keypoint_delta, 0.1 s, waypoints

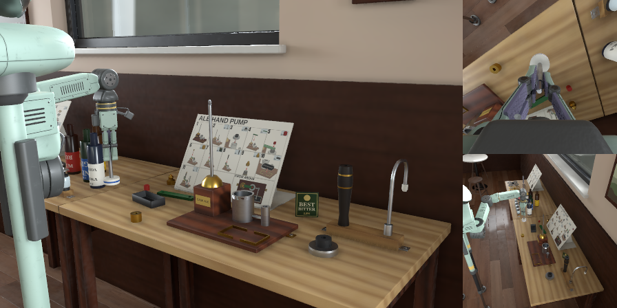R -405 344 1504, 0 100 0, -37 0 93, 11. Base. Camera 522, 0 23 97, 100 2 0

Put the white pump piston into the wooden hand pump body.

R518462482498501511503500489
